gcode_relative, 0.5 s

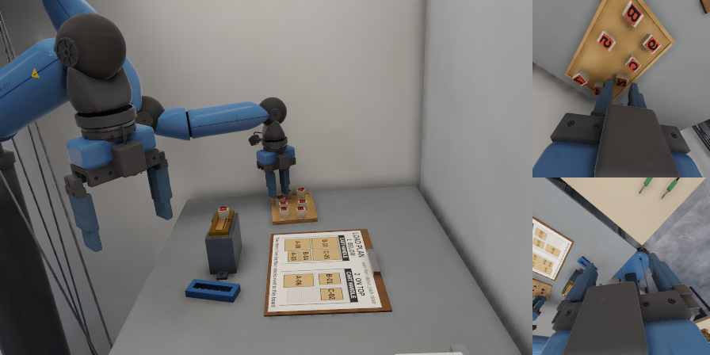R 650 2 294, 0 0 -100, 0 -100 0, 94. L 338 592 49, 0 0 -100, -27 -96 0, 30. Base. Camera 1179 -246 557, -68 64 -36, 71 70 -9

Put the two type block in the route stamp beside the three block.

T2 G91 G1 X0.5 Y-0.5 Z-18.2 A0.0 B0.0 C0.0 S14.8
